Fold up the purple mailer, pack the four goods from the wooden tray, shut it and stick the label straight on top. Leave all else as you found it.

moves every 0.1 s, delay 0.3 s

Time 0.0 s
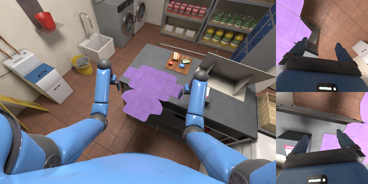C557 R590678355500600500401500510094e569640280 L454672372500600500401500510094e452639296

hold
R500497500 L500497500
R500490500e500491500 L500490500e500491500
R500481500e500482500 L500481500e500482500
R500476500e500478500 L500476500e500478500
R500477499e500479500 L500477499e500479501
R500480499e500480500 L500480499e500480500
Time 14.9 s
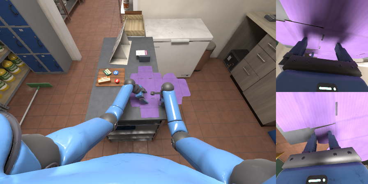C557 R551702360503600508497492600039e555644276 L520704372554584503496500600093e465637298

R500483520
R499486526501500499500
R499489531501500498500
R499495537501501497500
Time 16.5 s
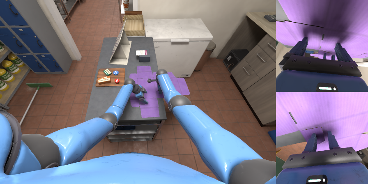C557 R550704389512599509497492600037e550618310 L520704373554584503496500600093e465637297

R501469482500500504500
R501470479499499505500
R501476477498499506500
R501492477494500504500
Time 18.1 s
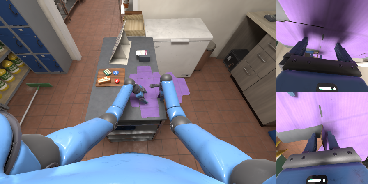C557 R550701371503600500497500600038e554635292 L520704372554584503496500600093e465637297

hold
hold
hold
hold
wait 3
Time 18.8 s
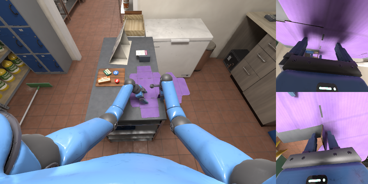C557 R550701371503600500497500600022e554635292 L520704372554584503496500600093e465637297

hold
hold
hold
L499503499
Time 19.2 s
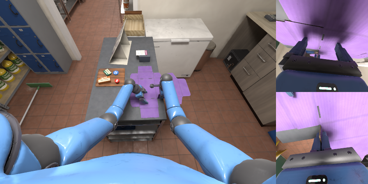C557 R550701371503600502497499600007e554635292 L520704372554584502497500600093e465637297

L499494499
L500478499
R502502498499500499500 L501467500
R507501495500497499500 L500477499
R514501491500493499500 L499489498500499501460
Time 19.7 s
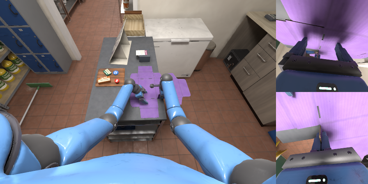C557 R550701370503600500497500600007e554635291 L520702371553585501497500600094e464638294

R518500491500490500500 L492484492499490502460
R520500492500488500500 L483473485498481503460
R520500492500485499500 L472479474494475505460
R520500492500482499500 L464491466490472506462
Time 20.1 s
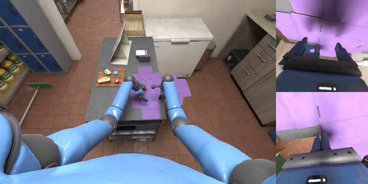C557 R554701368503600501490500599007e556637288 L519692370552585503494500600094e463641291

R523500494500481499500 L461498463488471507500
R525500497500480499500 L460500463487470507500
R522501502500478500500 L460501463486468507500
R517501505500477500500 L461501463486466508500
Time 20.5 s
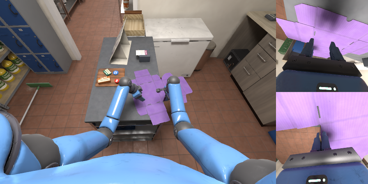C557 R563701365503600501466500594007e559639284 L506685358542590513456508590040e457648274

R512500504500476499500 L461501462487465508500
R509500501500476499500 L461501462488465508500
R502500502500477500500 L465501467488465509500
R494500506500477500500 L473500474488467509500
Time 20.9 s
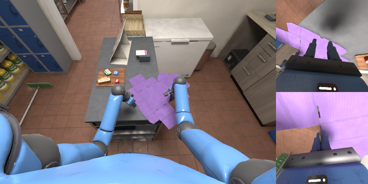C557 R572701366502600502436500577007e562638285 L489685342526596511418516555038e452651260

R483500510500478500500 L485500486492480506500
R475500513500479500500 L495501496497493503500
R470500514500480500500
R469500512501482500500
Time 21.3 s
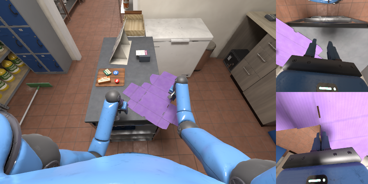C557 R571701368502600502413501549007e562637288 L476685330510599504401510508038e451651254

R469500510501485501500
R471501509500487501500
R476501513500489500500
R481500515500492500531
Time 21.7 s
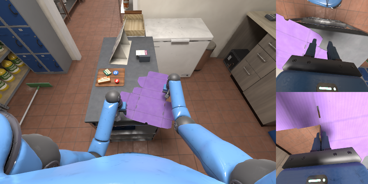C557 R559701373501600503402501521007e557634292 L475685329509600503400509505038e451651253

R490500510500496500500
R497500504
hold
hold
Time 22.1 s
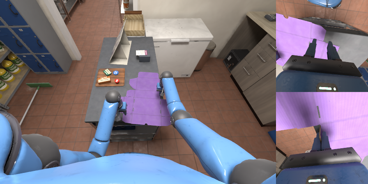C557 R549701379501600503400501507007e553629299 L475685329509600503400509505038e451651254

hold
hold
R500500500
hold
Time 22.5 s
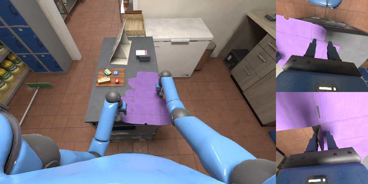C557 R548701379501600503400501506038e553629299 L475685329509600503400509505038e451651254

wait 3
R500499499
hold
R500500499
hold
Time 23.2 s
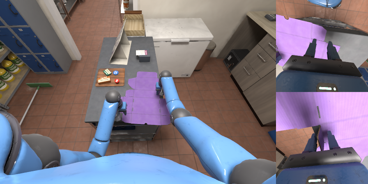C557 R549701379501600503400501506038e553629298 L475685329509600503400509505038e451651254

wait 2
R500491500 L496500510501498500500
R500482500 L491500521502496499500
R500472500 L489500526502495499500
R500466500 L490500525502495500500
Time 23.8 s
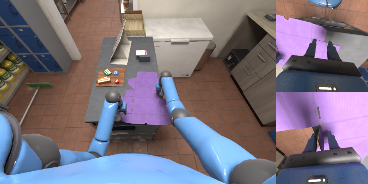C557 R549701378501600503400501506038e553629298 L475685329509600503400509505038e451651255

R500469500 L490500525502496500500
R499477498501497500500 L490500525502496500500
R493490489504485501500 L490500525502496500500
R486501480507472502540 L491500522502497500500
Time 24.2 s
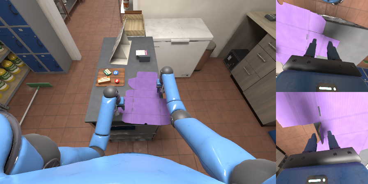C557 R549688379501600503400501506038e553630297 L471685340509599507400510498038e452650262

R484506475508466501540 L495504511
R483506474507464500540 L501508498
R483507474506464499540 L506509487501502500500
R484508474506465499540 L509507480501504500500
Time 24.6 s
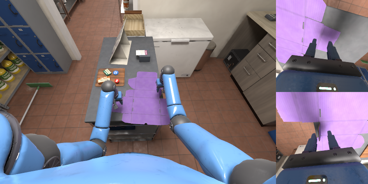C557 R545685373497599510403500478038e553638285 L466686350509599509401510493038e452649268

R485511475504465498538 L510506477501504500500
R486515477501465498500 L510507477501504500500
R489521481498466498500 L510509477501504500500
R492526486496467498500 L510511478500505500500
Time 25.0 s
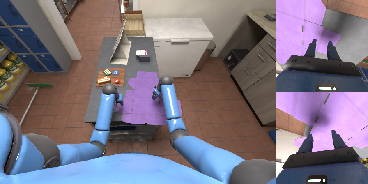C557 R537688361491598517429505430077e553645273 L469689345510599510401510497038e452651261

R496528491495469499500 L509515480498505500500
R498526495495472500500 L507518483496504500500
R500520498497482501500 L504520489496502501500
R500514499 L502520493496501501500
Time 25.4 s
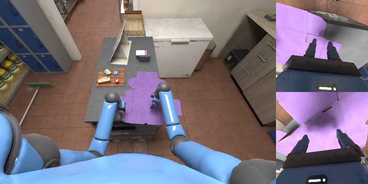C557 R533698354488599507473504404094e552645272 L474694335510599510401510504038e450651252

R500511500 L501512496
R500509499 L500503499499500500500
R500511499
R500513499 L500501502
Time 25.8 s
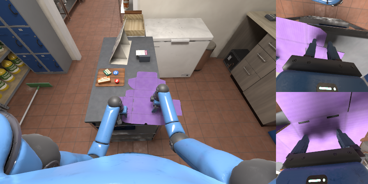C557 R533706353486599501494500400093e552644274 L475702330509600504401509506038e450651251

hold
hold
hold
hold
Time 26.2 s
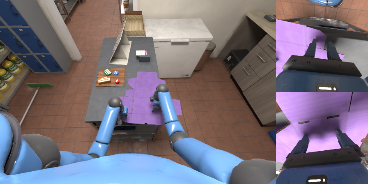C557 R533706354487599501494500400093e552644276 L475703331509600503401509506038e450651252

hold
L501500504
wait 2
L501508503
L502514504
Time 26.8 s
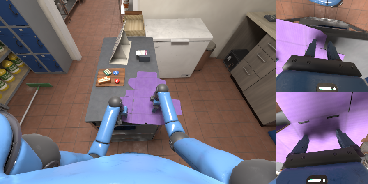C557 R533706354487599501494500400093e552644276 L475702331509600503401509506038e450651253

L503512503
L505506503499500500500
L508504502
L510504502
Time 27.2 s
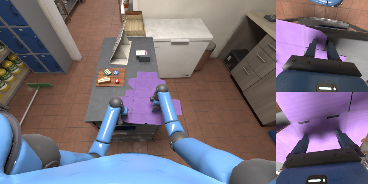C557 R533706354487599501494500400093e552644276 L476706331509600503401509506038e451651253

L509503502
L507501502
L505498502
L505495502
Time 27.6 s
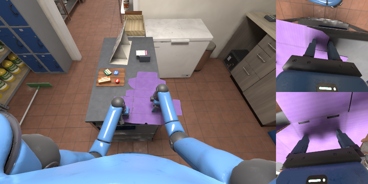C557 R533706355487599501494500400093e553644276 L478706332507600503400507506039e451651255

L505491502
L507488502
L509486502
L512484502
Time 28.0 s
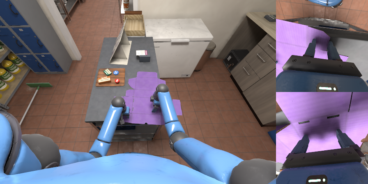C557 R534706354487599501494500400093e553644275 L479704331508600503400508506040e451651254

L516483502
L520484502
L525487501
L531491501
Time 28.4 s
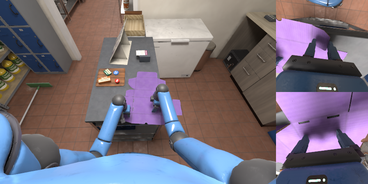C557 R534706354487599501494500400093e553644276 L482697331507600503400507506040e452651256

L538498501
L541507500
L539519501
L532529501
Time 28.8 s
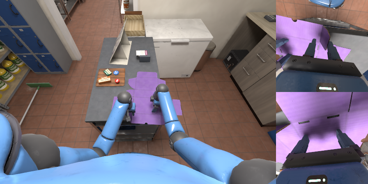C557 R534706355487599501494500400093e553644277 L493689331507600503400507506039e455651261

L521537502
L513534502
L507523501
L503515501
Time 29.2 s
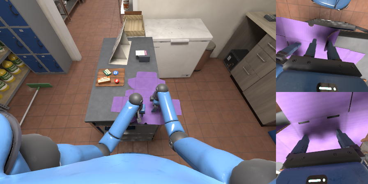C557 R532706354486599501494500400093e552644276 L506698330508600502400508506038e457650263

L501508502
L499504503
L494496509
L487487518
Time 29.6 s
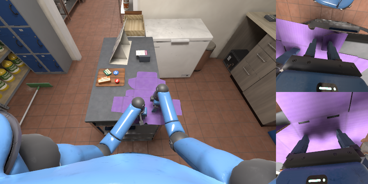C557 R533706355487599501494500400093e552644276 L508704330509600503401509506038e458650263

L479482530500500500500
L473483539
L471490545
L471498548
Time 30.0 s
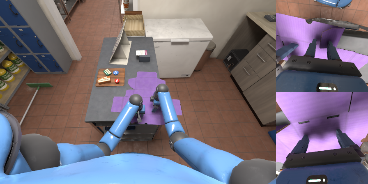C557 R533706354487599501494500400093e552644276 L502699336509600503401509506038e458650266

L472503550
L473506551
L474508550
L477509550
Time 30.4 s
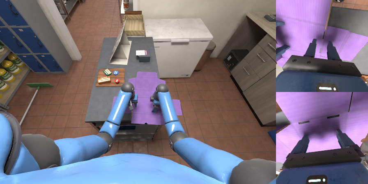C557 R533706354487599501494500400093e552644275 L489697356509600502401509506038e459646280

L484512550
L491515546
L497511529
L500504511
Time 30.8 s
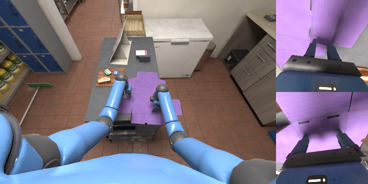C557 R533706354487599501494500400093e552644275 L480701377509600502401509506038e459637299

hold
hold
L501502502
hold
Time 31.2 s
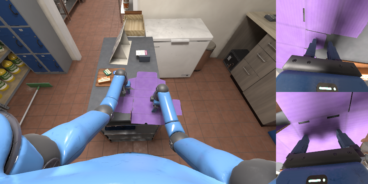C557 R533706354487599501494500400093e552644276 L478703384509600502401509506038e460632306

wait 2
L501502502
hold
L500502502
L500502502
hold
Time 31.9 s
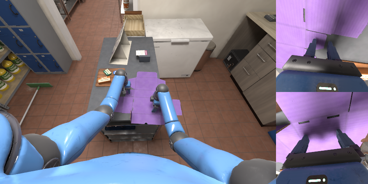C557 R533706354487599501494500400093e552644276 L479703384509600503401509506038e460632306

hold
L501508501
L502513501
L503511501
L504506502
L507505502
